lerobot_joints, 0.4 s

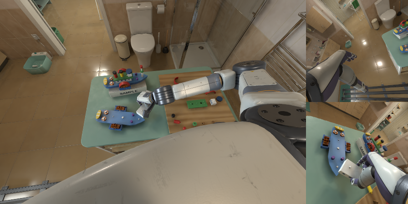R joints 53 51 -91 126 22 -59 59, 411 -104 117, -1 0 -100, 86 51 -1, 27, tips 14 17 124, 15 74 125, 7 45 63, -10 43 56, -22 41 51. L joints -48 78 99 113 94 -103 11, 337 506 532, 0 0 -100, -100 0 0, 96, tips 15 12 123, 21 -106 124, 4 -106 125, -13 -107 122, -28 -104 102. Torso joints 872. Base. Head -23 60. Camera 111 -26 707, 46 -19 -87, -39 -92 0
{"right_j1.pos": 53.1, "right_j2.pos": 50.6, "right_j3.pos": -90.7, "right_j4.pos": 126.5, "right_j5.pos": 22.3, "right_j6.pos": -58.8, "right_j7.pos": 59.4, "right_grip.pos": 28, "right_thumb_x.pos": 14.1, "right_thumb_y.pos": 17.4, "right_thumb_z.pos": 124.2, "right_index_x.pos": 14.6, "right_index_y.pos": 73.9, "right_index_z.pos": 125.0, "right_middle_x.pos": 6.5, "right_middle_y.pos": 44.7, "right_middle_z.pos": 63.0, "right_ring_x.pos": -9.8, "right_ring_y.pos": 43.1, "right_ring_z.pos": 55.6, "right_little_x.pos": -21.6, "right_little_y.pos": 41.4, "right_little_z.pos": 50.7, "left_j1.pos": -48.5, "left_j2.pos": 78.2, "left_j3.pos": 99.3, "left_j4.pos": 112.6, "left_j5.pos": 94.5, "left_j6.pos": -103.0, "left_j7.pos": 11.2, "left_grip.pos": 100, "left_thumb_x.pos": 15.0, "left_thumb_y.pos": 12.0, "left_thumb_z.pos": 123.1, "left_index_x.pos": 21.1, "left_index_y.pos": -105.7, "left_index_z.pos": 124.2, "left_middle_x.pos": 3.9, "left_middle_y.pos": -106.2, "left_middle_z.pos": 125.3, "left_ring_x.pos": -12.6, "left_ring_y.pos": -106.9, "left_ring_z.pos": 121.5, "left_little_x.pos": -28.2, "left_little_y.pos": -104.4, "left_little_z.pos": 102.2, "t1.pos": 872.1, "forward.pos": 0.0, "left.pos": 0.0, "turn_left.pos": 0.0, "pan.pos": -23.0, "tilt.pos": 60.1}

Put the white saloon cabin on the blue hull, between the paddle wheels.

{"right_j1.pos": 49.6, "right_j2.pos": 36.0, "right_j3.pos": -87.6, "right_j4.pos": 122.7, "right_j5.pos": 15.3, "right_j6.pos": -79.7, "right_j7.pos": 77.1, "right_grip.pos": 12, "right_thumb_x.pos": 17.1, "right_thumb_y.pos": 46.8, "right_thumb_z.pos": 116.4, "right_index_x.pos": 18.1, "right_index_y.pos": 45.3, "right_index_z.pos": 116.3, "right_middle_x.pos": 6.5, "right_middle_y.pos": 44.7, "right_middle_z.pos": 62.9, "right_ring_x.pos": -9.9, "right_ring_y.pos": 43.3, "right_ring_z.pos": 55.4, "right_little_x.pos": -21.2, "right_little_y.pos": 41.4, "right_little_z.pos": 50.7, "left_j1.pos": -48.5, "left_j2.pos": 78.2, "left_j3.pos": 99.3, "left_j4.pos": 112.6, "left_j5.pos": 94.5, "left_j6.pos": -103.0, "left_j7.pos": 11.2, "left_grip.pos": 100, "left_thumb_x.pos": 15.0, "left_thumb_y.pos": 12.0, "left_thumb_z.pos": 123.1, "left_index_x.pos": 21.1, "left_index_y.pos": -105.7, "left_index_z.pos": 124.2, "left_middle_x.pos": 3.9, "left_middle_y.pos": -106.2, "left_middle_z.pos": 125.3, "left_ring_x.pos": -12.6, "left_ring_y.pos": -106.9, "left_ring_z.pos": 121.5, "left_little_x.pos": -28.2, "left_little_y.pos": -104.4, "left_little_z.pos": 102.2, "t1.pos": 872.2, "forward.pos": 0.0, "left.pos": 0.1, "turn_left.pos": 0.0, "pan.pos": -22.9, "tilt.pos": 60.0}
